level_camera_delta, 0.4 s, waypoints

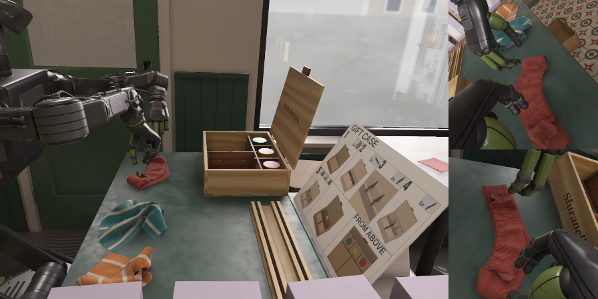R -254 462 995, -15 97 -18, 60 24 76, 30, tips 15 24 124, 24 69 125, 7 69 125, -9 41 66, -21 39 59. L -245 453 1176, 0 100 0, -14 0 99, 62, tips 15 -8 125, 24 -86 125, 6 -86 125, -10 -40 66, -21 -39 60. Base. Camera 1347, 1 38 92, 100 -4 0

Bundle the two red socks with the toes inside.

R480504467525500480501t500500500i500500500m500500500r500500500l500500500 L500500500500500500501t500500500i500500500m500500500r500500500l500500500 B500500500
